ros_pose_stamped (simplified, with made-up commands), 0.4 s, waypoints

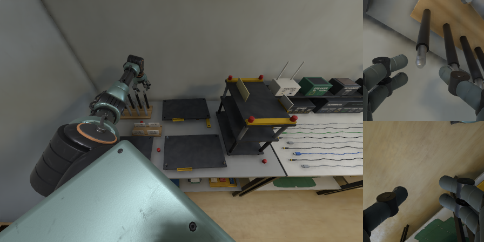R 227 -301 812, 9 -15 -98, 21 97 -13, 36, tips 0 -27 145, 12 26 147, -12 26 147. L 504 740 1002, 15 31 -94, -95 32 -5, 35, tips 0 27 146, 12 -26 147, -12 -26 147. Base. Head 40 50. Camera 110 51 1542, 49 41 -77, 64 -77 0
right_pose: {position: {x: 0.2267, y: -0.3013, z: 0.8121}, orientation: {x: 0.102, y: 0.991, z: -0.069, w: 0.054}}
right_gripper: {position: 0.0358}
right_thumb: {thumb_x: 0.0000, thumb_y: -0.0271, thumb_z: 0.1454}
right_index: {index_x: 0.0115, index_y: 0.0258, index_z: 0.1465}
right_middle: {middle_x: -0.0115, middle_y: 0.0258, middle_z: 0.1465}
left_pose: {position: {x: 0.5041, y: 0.7401, z: 1.0024}, orientation: {x: -0.579, y: 0.796, z: 0.080, w: 0.155}}
left_gripper: {position: 0.0355}
left_thumb: {thumb_x: 0.0000, thumb_y: 0.0268, thumb_z: 0.1456}
left_index: {index_x: 0.0115, index_y: -0.0258, index_z: 0.1467}
left_middle: {middle_x: -0.0115, middle_y: -0.0258, middle_z: 0.1467}
base: {forward: 0.0000, left: 0.0000, turn_left: 0.000}
head: {pan: 0.698, tilt: 0.874}

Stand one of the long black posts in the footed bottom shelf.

right_pose: {position: {x: 0.2268, y: -0.3010, z: 0.8120}, orientation: {x: 0.102, y: 0.991, z: -0.068, w: 0.055}}
right_gripper: {position: 0.0363}
right_thumb: {thumb_x: 0.0000, thumb_y: -0.0274, thumb_z: 0.1455}
right_index: {index_x: 0.0115, index_y: 0.0263, index_z: 0.1466}
right_middle: {middle_x: -0.0115, middle_y: 0.0263, middle_z: 0.1466}
left_pose: {position: {x: 0.5055, y: 0.7399, z: 0.9424}, orientation: {x: -0.576, y: 0.798, z: 0.079, w: 0.159}}
left_gripper: {position: 0.0363}
left_thumb: {thumb_x: 0.0000, thumb_y: 0.0275, thumb_z: 0.1459}
left_index: {index_x: 0.0115, index_y: -0.0264, index_z: 0.1468}
left_middle: {middle_x: -0.0115, middle_y: -0.0264, middle_z: 0.1468}
base: {forward: 0.0000, left: -0.0001, turn_left: 0.000}
